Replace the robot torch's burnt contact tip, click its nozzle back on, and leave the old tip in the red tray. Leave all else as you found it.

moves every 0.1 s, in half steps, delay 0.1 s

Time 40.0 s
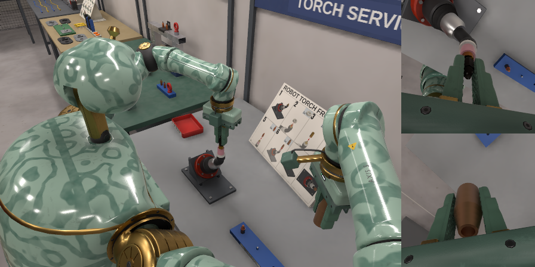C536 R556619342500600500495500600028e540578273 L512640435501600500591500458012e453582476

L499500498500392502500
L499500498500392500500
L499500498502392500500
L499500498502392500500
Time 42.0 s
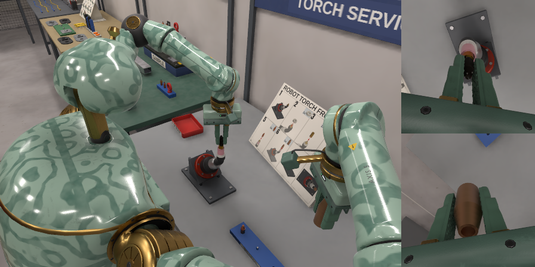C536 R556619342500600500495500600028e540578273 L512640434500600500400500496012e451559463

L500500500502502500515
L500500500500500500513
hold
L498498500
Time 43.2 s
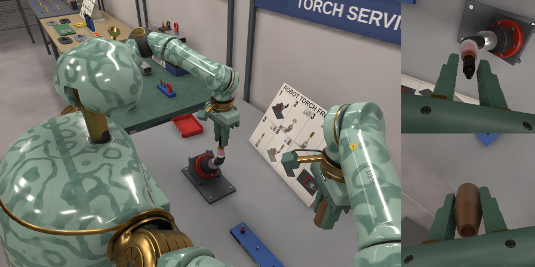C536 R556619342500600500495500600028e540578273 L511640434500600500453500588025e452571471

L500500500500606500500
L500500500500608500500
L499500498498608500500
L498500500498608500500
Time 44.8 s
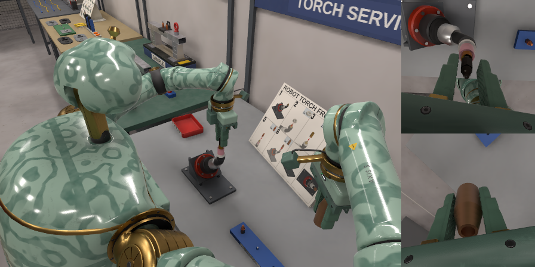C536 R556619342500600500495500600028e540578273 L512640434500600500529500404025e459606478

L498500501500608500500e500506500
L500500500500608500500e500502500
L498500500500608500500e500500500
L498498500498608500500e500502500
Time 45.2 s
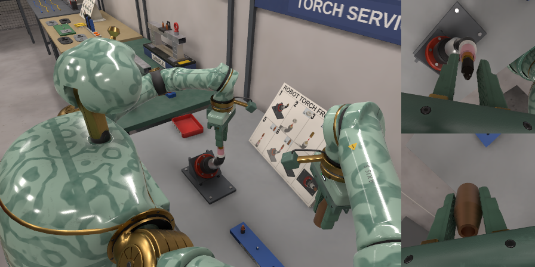C536 R556619342500600500495500600028e540578273 L511640434500600501439500420025e459606478

L498498500498608500500
L500500500500608500500
L500500500500598500500
L500500500500556500500
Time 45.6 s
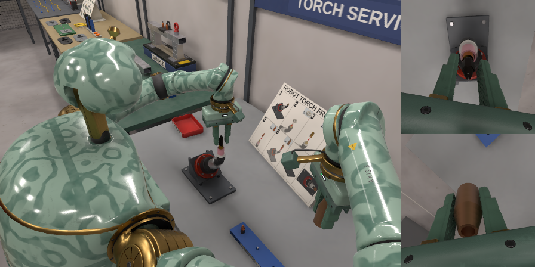C536 R556619342500600500495500600028e540578273 L511640434500600500401500488025e460612477

L498500500500518500500
hold
L498498500500498500475
hold
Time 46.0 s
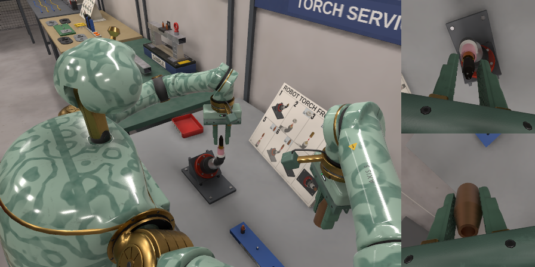C536 R556619342500600500495500600028e540578273 L511640434500600500400500496025e460613477

hold
hold
hold
hold
hold
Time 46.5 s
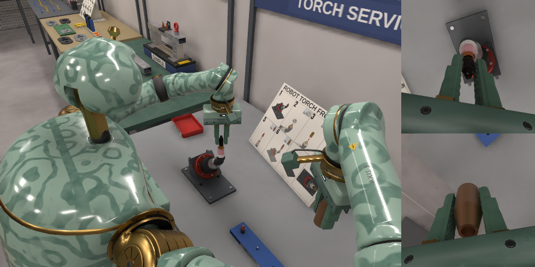C536 R556619342500600500495500600028e540578273 L511640434499600500400499496012e460612477

hold
L500500500500490500500
L500500500500452500500
L500500500500414500500
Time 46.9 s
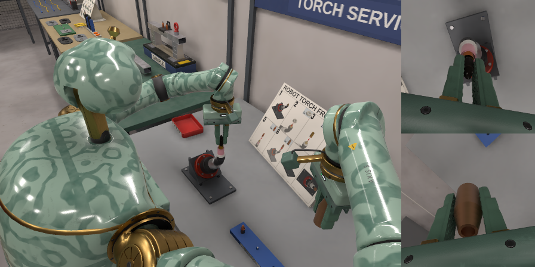C536 R556619342500600500495500600028e540578273 L511640434500600500401500487012e460612477

L500500500502400500500
L498500500502398500500
L498500500500398500500
L498500500500396502500
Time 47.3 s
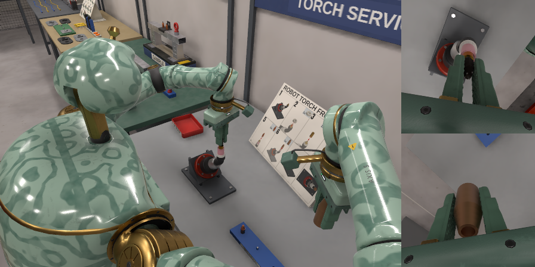C536 R556619342500600500495500600028e540578273 L511640434500600500438500422012e458604478

L498500500501398502500e494466501
L499500498502398500500
L499500498500398502500
L499500498500398502500
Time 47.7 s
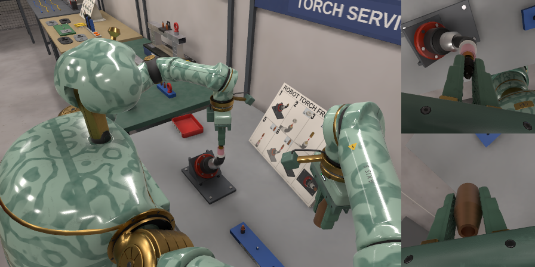C536 R556619342500600500495500600028e540579273 L512640434500600500512500401012e456596479

L499500498501398502500
L499500498501398502500
L499500498500398500500
L499500498500398500500
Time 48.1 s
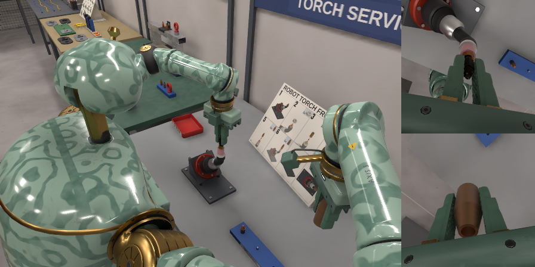C536 R556619342500600500495500600028e540579273 L512640435500600500579500439012e454587477

L499500498500396502500
L499500496500398502500
L499500496502398500500
L499500496500396502500
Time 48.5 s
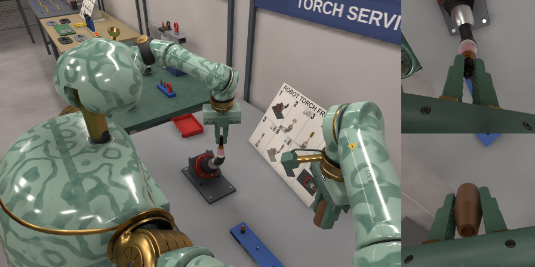C536 R556619342500600500495500600028e540579273 L511640435500600500599500514012e453578475

L499500498500396502500
L499500498502398500500
L499500498502398500500
L500500498500398502500
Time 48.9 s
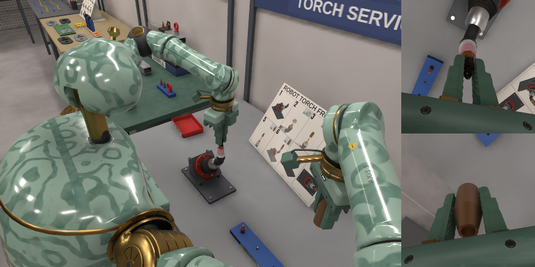C536 R556619342500600500495500600028e540579273 L511640434500600500559500581012e451569471

L500500498500398502500e501472478
L500498498502396500500e503486486
L500498498502398500500e503498497
L500498498500398500500e502502500
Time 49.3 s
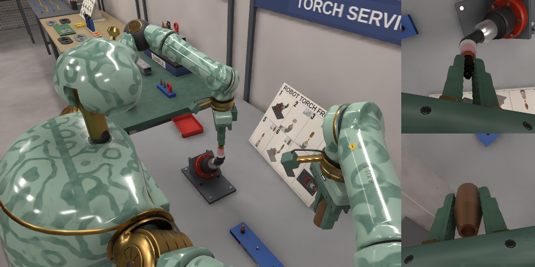C536 R556619342500600500495500600028e540578273 L511639434500600500483500599012e451563467

L500496498500396500500e502502500
L500496498502396500500e501496496
L500494498502398500500e500498498
L500494498502400500500e501496496
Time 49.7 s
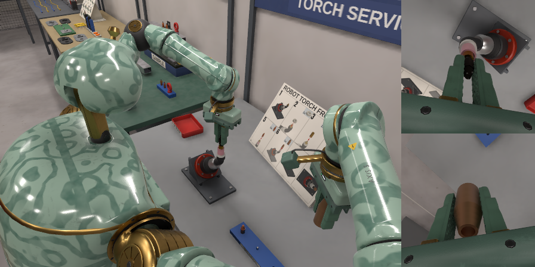C536 R556619342500600500495500600028e540578273 L511639434500600500418500557012e451563467

L500494500502396500500
L500492500502408500500
L500492500502446500500
hold
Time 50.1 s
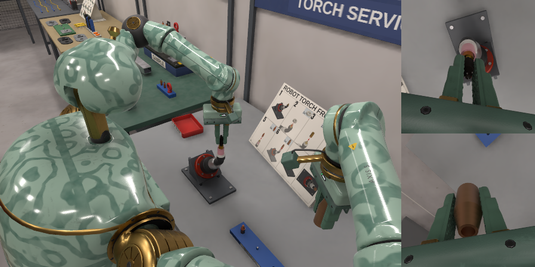C536 R556619342500600500495500600028e540578273 L512639434500600500401500488012e451559463

L498498500500498500500
L498500500
L498496500
L498480500
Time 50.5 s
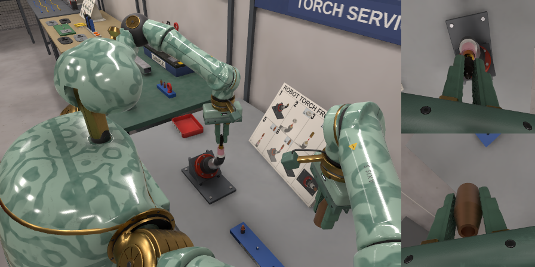C536 R556619342500600500495500600028e540578273 L512638434500600500401500486012e450558462

L496468507
L487472528
L479482553e464514537
L472498575e456532555
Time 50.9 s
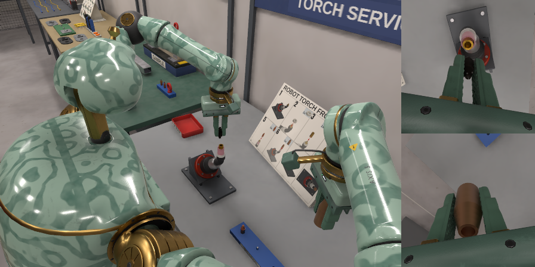C536 R556619342500600500495500600028e540578273 L509633440500600500401500487012e445558466

L466514589
L464524590
L464528588e451546550
L466528589e451554550
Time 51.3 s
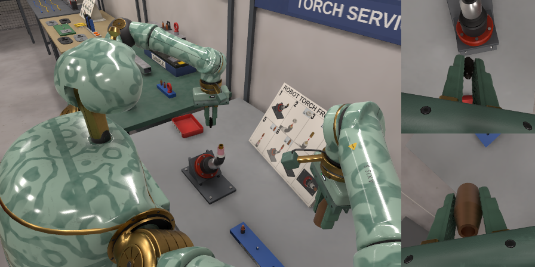C536 R556619342500600500495500600028e540578273 L502637458500600500401500487012e436564475

L468530591e453552542
L466532591e452556538
L466532589e456552530
L468536589
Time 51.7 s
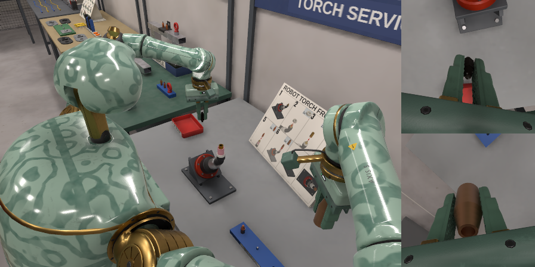C536 R556619342500600500495500600028e540578273 L495644478500600500401499487012e425576485

L467540587
L467544585500502498500
L470548583
L470550581
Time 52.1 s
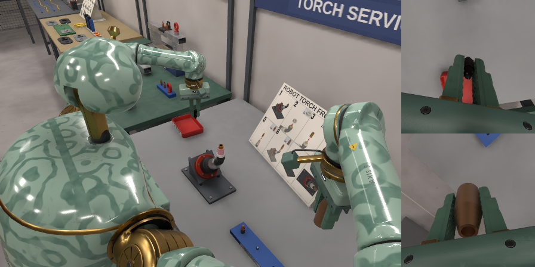C536 R556619342500600500495500600028e540578273 L487653497500600499401500487012e417586489

L470548581
L472548582
L472550582
L472550582
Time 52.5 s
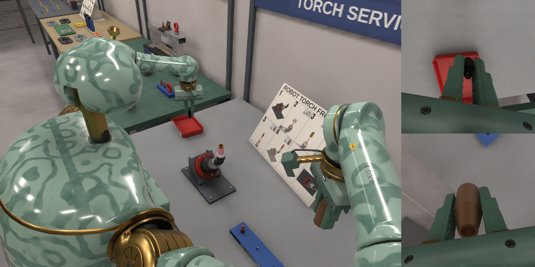C536 R556619342500600500495500600028e540578273 L480665515499600499401499487012e414594491

L473554578
L478562565
L485568546
L494558523e518524500
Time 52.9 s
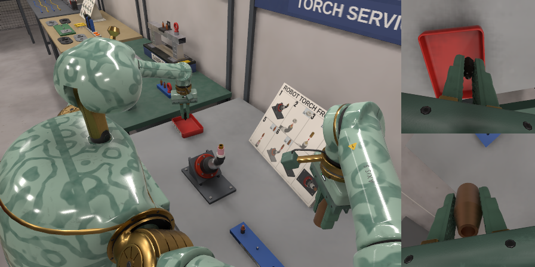C536 R556619342500600500495500600028e540578273 L473680532499600499401499487012e417604492

L500540508e513512499
L502518500
L502504499
hold
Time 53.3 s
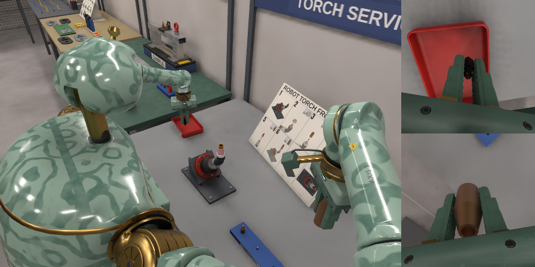C536 R556619342500600500495500600028e540578273 L473686533499600500401499487012e419606492

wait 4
L500498498
hold
hold
L500500500
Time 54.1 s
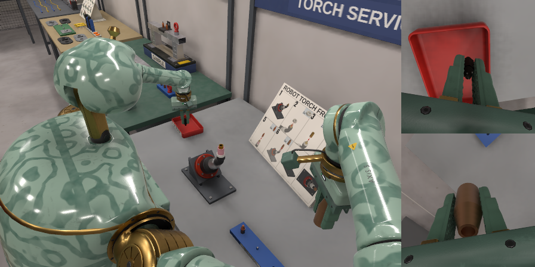C536 R556619342500600500495500600028e540578273 L473686533499600500401499487012e419606492

L504510501
L505522503
L505530503
L502534500500500498500
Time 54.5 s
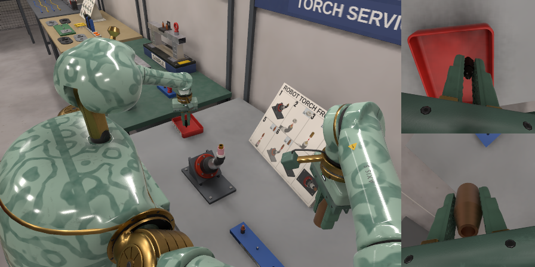C536 R556619342500600500495500600028e540578273 L474690533499600500401499487012e422608492

L500530500
L498524500500500500514
L499514498
hold
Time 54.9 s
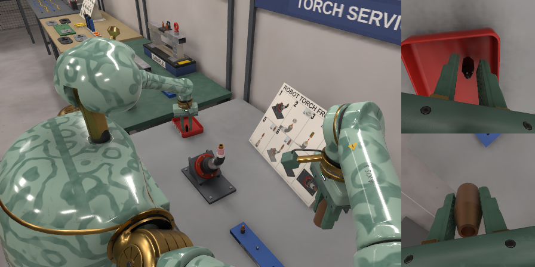C536 R556619342500600500495500600028e540578273 L474696533500600500401499487026e423611492

L500498500
hold
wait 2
L498478500
L499454498500500500506
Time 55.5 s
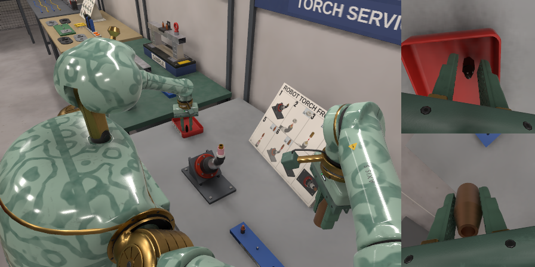C536 R556619342500600500495500600028e540578273 L474695533500600500401499487026e424611492

L501436494
L504428484
L512428460500508500500e477458501
L519434437500516500500e478458499
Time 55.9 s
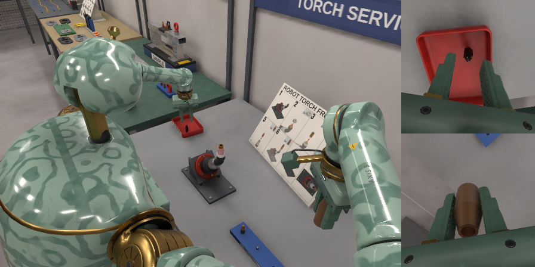C536 R556619342500600500495500600028e540578273 L476679529500600500401500490032e418602492

L525440422500520500500
L527444414500520502500
L527444412498520501500
L530444410498520501500
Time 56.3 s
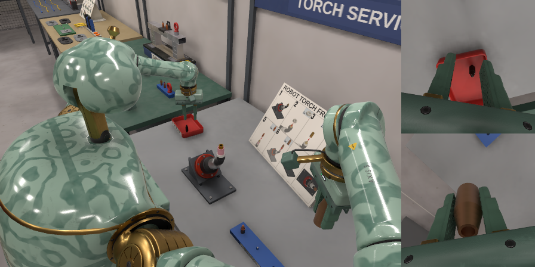C536 R556619342500600500495500600028e540578273 L482668513500600501400500503032e415597492

L530446410500520502500
L528446410500520502500
L528448408498520501500e525462490
L530452409498520500500e530458487
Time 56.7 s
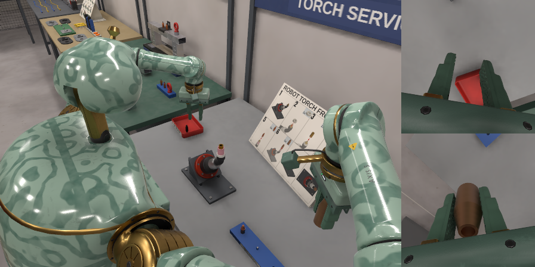C536 R556619342500600500495500600028e540578273 L490654491500600501402500520032e419588490

L531454407498520500500e537460484
L531460405498518501500e543468484
L532462401498520501500e550466479
L532466403498520500500
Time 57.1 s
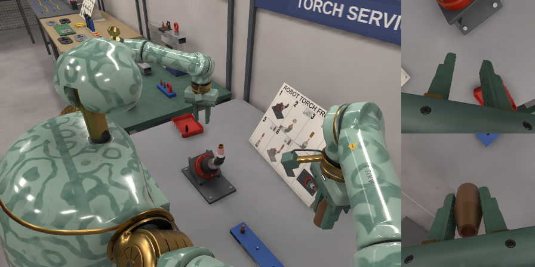C536 R556619342500600500495500600028e540578273 L496646473500600501405500532032e425582487

L532468403500520500500
L532468403500520500500
L532472401498520500500
L532478401498520501500
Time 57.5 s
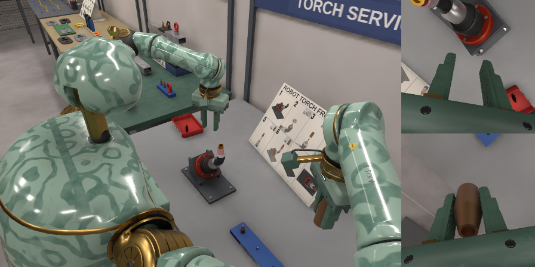C536 R556619342500600500495500600028e540578273 L504639452500600501412500547032e437574481

L534486401498518500500
L535494399498518500500
L532512401500520500500
L531530405500520500500
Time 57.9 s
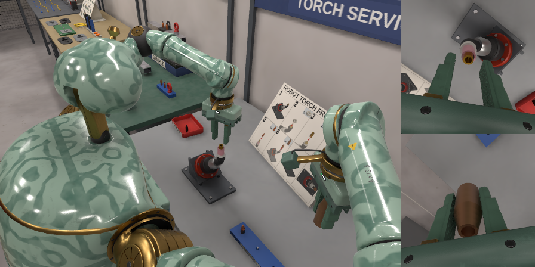C536 R556619342500600500495500600028e540578273 L512637429500600500419499559032e451569471

L528550416498520500500
L527566424499520498500
L526576428499520498500
L523578431499520498500
